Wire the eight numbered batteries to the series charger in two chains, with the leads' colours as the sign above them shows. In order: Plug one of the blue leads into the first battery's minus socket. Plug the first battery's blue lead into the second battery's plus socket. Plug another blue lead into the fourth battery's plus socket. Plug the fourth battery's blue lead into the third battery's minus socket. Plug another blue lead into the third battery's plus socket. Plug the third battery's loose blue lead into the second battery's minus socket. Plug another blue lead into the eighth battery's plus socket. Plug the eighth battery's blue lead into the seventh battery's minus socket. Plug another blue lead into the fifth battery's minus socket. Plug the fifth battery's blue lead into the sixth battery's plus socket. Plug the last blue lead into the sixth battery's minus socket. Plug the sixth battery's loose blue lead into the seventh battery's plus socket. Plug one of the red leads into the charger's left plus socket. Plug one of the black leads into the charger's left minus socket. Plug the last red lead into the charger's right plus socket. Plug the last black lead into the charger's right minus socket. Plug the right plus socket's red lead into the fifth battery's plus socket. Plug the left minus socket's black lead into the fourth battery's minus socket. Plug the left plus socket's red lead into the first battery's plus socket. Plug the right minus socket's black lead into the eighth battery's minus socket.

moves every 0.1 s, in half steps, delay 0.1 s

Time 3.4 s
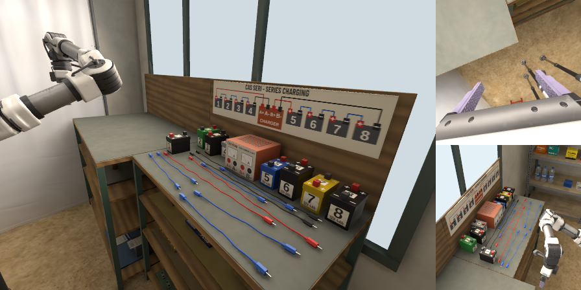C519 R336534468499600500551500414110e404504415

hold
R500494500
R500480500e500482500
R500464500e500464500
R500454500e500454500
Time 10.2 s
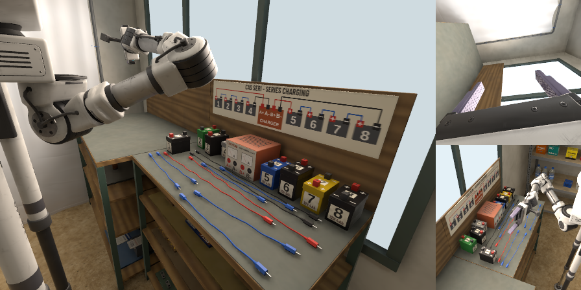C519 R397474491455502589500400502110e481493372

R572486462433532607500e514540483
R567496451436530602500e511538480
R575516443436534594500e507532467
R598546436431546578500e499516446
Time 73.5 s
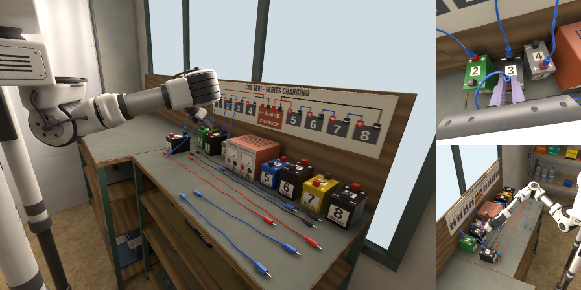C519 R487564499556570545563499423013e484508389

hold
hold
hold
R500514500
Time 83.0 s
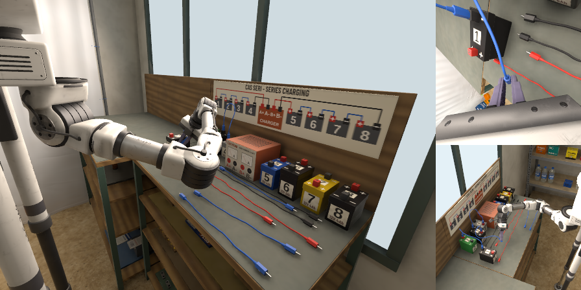C519 R457576474452580535579557478013e485555367

R556446542514514469500e512448513
R549450561516512468500e511452530
R538458574516512468500e510450541
R532462582517512466500e507454546
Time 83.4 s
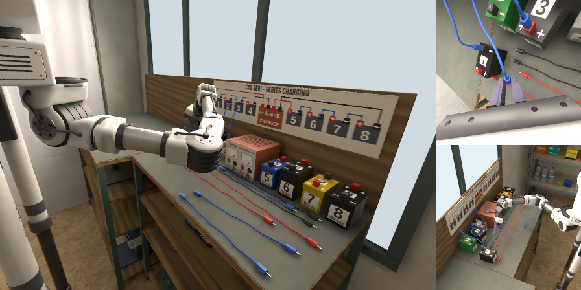C519 R468565483474584547588541475013e487545368

R525468586517510466500
R520474590518508468500
R515482594518508468500
R513488594518506468500
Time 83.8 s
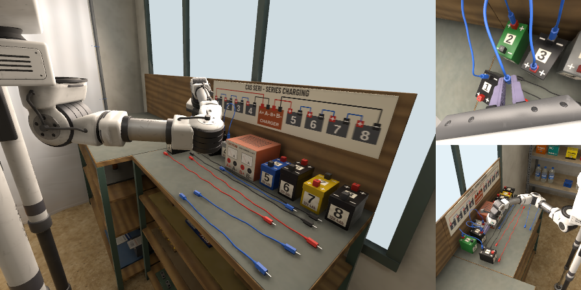C519 R473559501497582557594522473013e488536379

R508494593517504466500e491480563
R506502586516504468500e493484560
R504508565512502476500e493492548
R504512543508502485500e492502531
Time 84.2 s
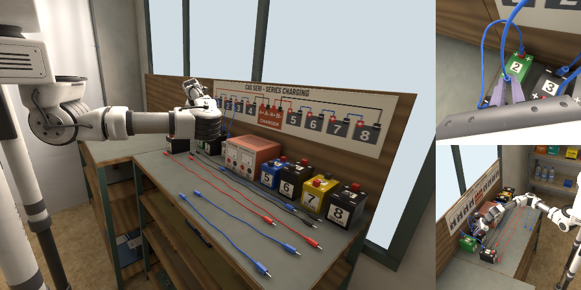C519 R474558519517573566596504471013e486532393

R504506520
R500504506501500498500
hold
hold
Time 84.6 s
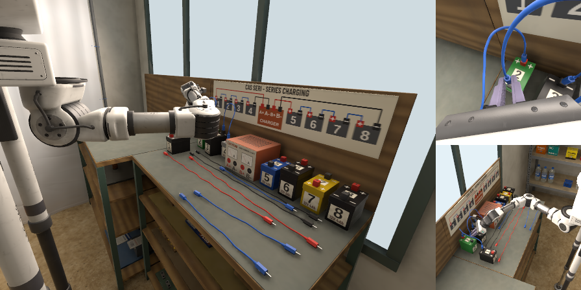C519 R475559523521571568596500471013e486532397

hold
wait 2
R500508500498500501500
R500516500496500501500
R500520500
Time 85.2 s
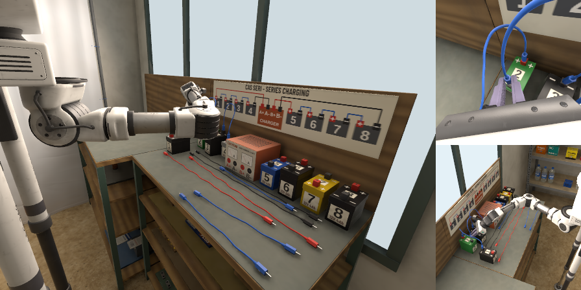C519 R475560523520571567596500471013e485532397

R500518500
R500516500
R500516500
R500512500
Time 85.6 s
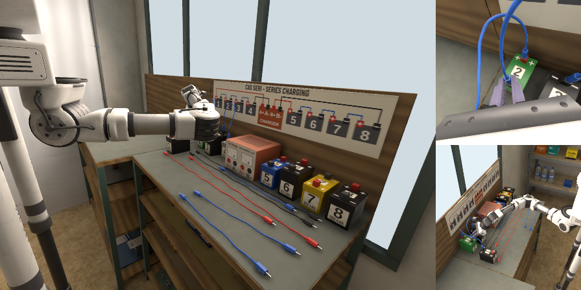C519 R475564523520572566596500471013e485534397

hold
hold
R500512500498500501500
R501518502
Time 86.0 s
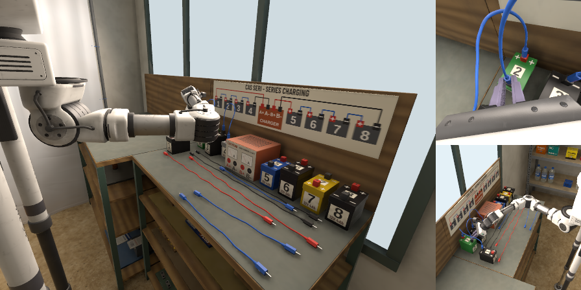C519 R475565523520572567596500471013e485535397

R501522504
R502528506
hold
hold
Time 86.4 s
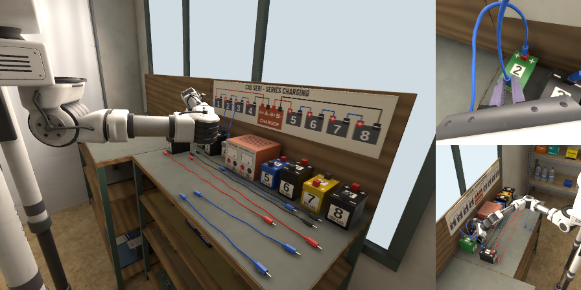C519 R475567523521571567596500471013e485537397

R501508502
R500498500e501486502
hold
R500496500
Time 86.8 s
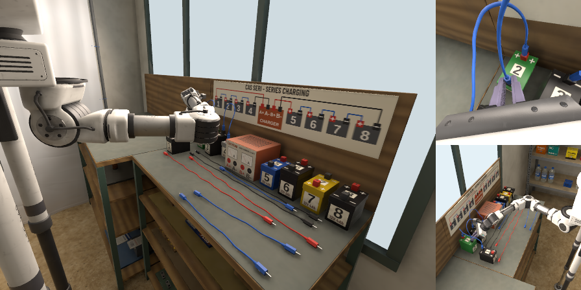C519 R475567523520572566596500471013e485536397

hold
hold
R500496500500500500512
hold
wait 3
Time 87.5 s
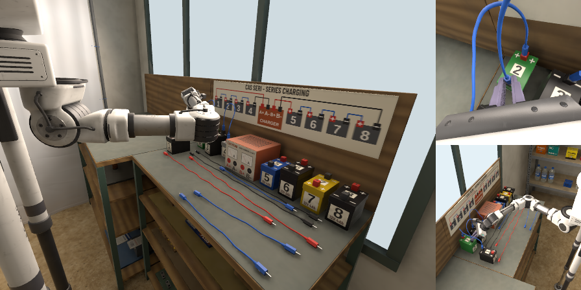C519 R475566523520572566596500471018e485535397

R499502498
R499500496
R497492490
R491480476498498501512
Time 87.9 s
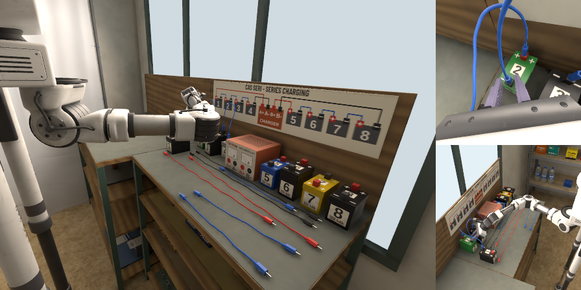C519 R475566523520572566596500471025e485535397

R485472456494494502500
R482474437488488503500
R477482421480482504500
R478494409474478505500
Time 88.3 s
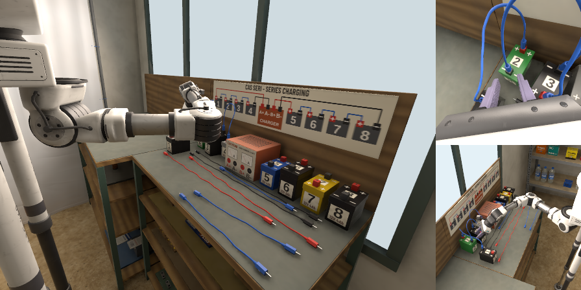C519 R472560513515576563597500477037e487533391

R482506403472476504500
R494514400472474504500
R502516399471472502500
R510518399471474502500
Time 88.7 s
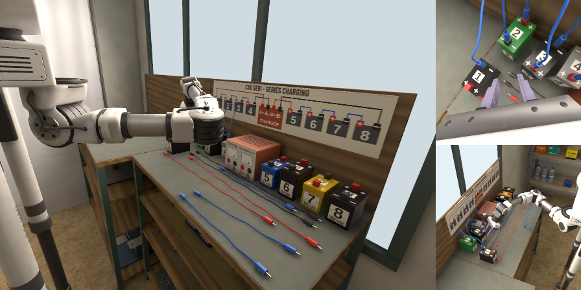C519 R469561493503587550600500494037e488530380

R517520401471474500500
R526522403470474498500e497472447
R535522404470474496500e496472451
R542520407470474496500e495480456
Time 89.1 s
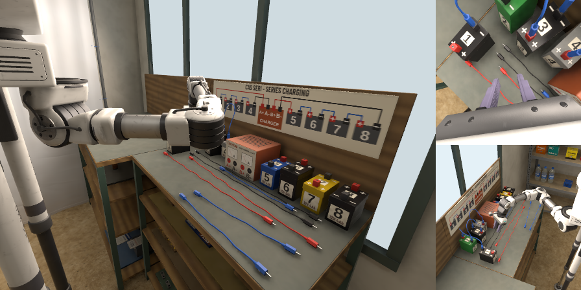C519 R473565473497595531599499513037e488529368

R545522410472474496500e495490460
R550522413471474494500e494484464
R555520417472474491500e493480469
R558520421474474489500
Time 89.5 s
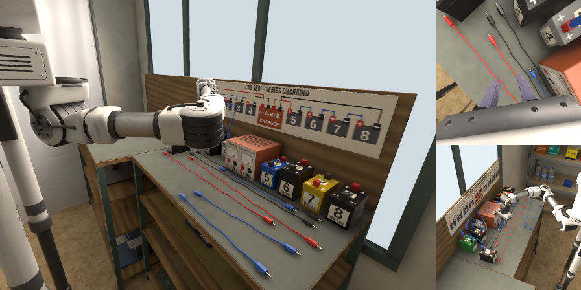C519 R483569455496599511595500531037e487525359

R562520421474474489500
R566518425474474489500
R569518428475474486500e493480475
R569518430477474484500e491474478
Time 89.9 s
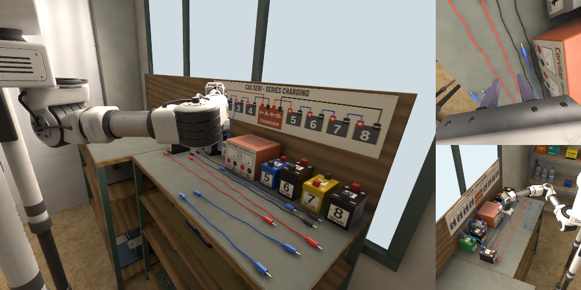C519 R496573438503600493587500549037e486523353

R572518431477474484500e491478478
R574520433476474482500e491484478
R577518436478474481500e491484478
R578518438480474481500e490488474
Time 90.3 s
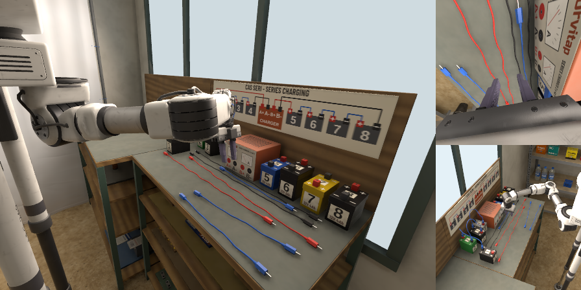C519 R511577424518596479576500564037e484519348

R578518440482476480500e489484476
R579518442481476478500
R579518444481474478500
R582518445483474476500
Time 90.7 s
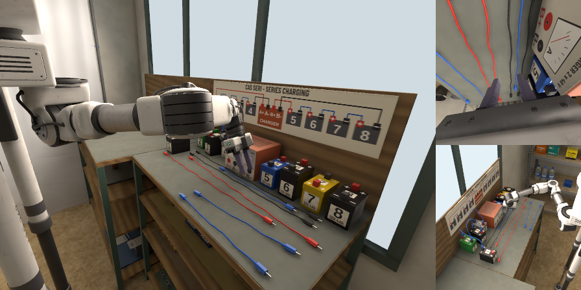C519 R527581412535589471564500577037e482516343

R582520447484474475500
R581520449487474477500e488496474
R578522452487474477500
R565520460489478478500
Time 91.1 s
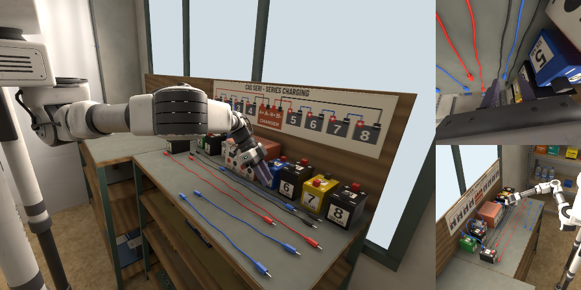C519 R544585400555578470548500588037e480516337

R546518472494484485500
R525510484497492490500
R508506493
hold
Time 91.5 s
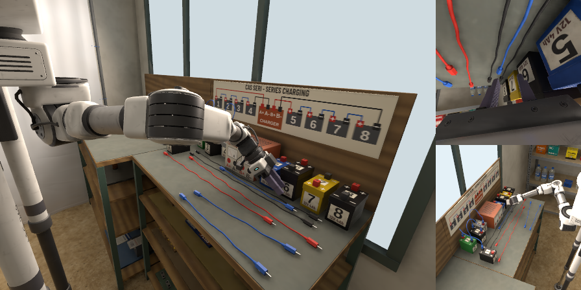C519 R553588395565571472539500592037e478517334

hold
hold
R507512490500504500496
R514526477500508500500
R522540467500510500500
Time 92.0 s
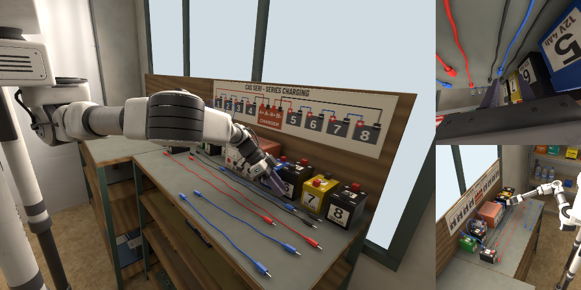C519 R553590394564571471541500591037e478518334

R523544464500508500500
R519536472
R513522482
R506510492
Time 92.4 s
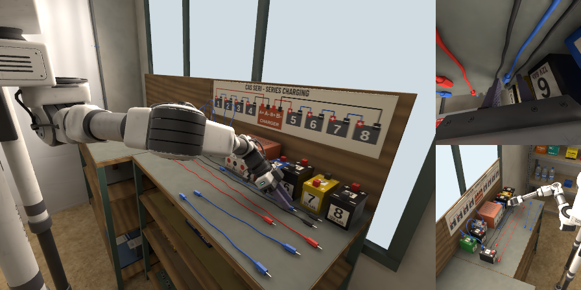C519 R558598387563571468545500589033e478523333

hold
hold
R503506497500500500467
hold
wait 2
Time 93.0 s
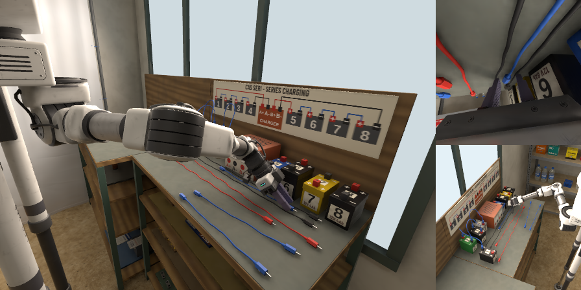C519 R558598387563571469545500590033e478523332

hold
hold
hold
hold
R496496493501504504500
